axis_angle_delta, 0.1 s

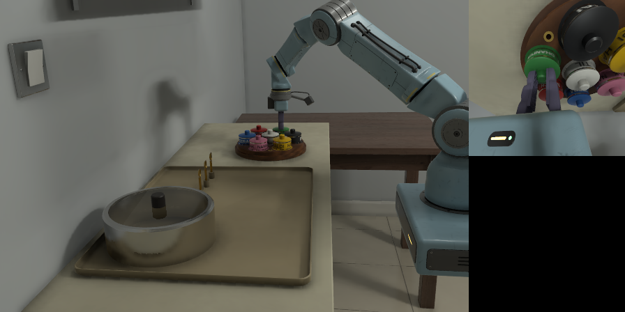R 506 -425 68, 1 1 -100, -11 99 0, 15. Base. Camera 369 1107 457, 18 -94 -30, -98 -18 -5

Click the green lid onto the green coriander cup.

position: 0.0 0.0 -0.2; gripper: 2.9
base: 0.0 0.0 0.0
